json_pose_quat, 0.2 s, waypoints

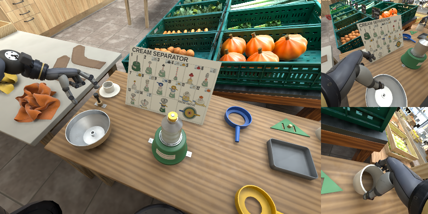R 577 -704 858, 0 0 -100, 78 -63 0, 93, tips 17 -12 122, 21 96 127, 4 95 126, -13 92 121, -28 93 108. L 490 362 991, -25 -53 -81, -90 44 -1, 84, tips 15 3 124, 24 -97 125, 6 -96 125, -10 -40 66, -21 -40 59. Base. Head 9 50. Camera 125 12 1407, 63 10 -77, 15 -99 0
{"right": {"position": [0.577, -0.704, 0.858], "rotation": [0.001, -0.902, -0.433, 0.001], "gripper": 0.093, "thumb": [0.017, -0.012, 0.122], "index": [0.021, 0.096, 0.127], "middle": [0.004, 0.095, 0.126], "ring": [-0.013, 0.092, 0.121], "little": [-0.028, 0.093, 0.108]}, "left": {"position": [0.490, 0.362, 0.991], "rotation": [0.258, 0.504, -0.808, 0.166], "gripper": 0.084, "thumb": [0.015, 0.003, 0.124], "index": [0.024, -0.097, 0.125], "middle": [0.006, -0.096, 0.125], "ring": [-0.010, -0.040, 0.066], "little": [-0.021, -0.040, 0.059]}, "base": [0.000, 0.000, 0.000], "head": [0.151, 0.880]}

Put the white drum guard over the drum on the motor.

{"right": {"position": [0.576, -0.694, 0.888], "rotation": [-0.001, -0.901, -0.433, 0.001], "gripper": 0.078, "thumb": [0.014, -0.002, 0.123], "index": [0.021, 0.090, 0.128], "middle": [0.005, 0.078, 0.124], "ring": [-0.012, 0.088, 0.121], "little": [-0.028, 0.094, 0.108]}, "left": {"position": [0.491, 0.361, 0.991]}, "base": [0.000, 0.000, 0.001], "head": [0.153, 0.880]}
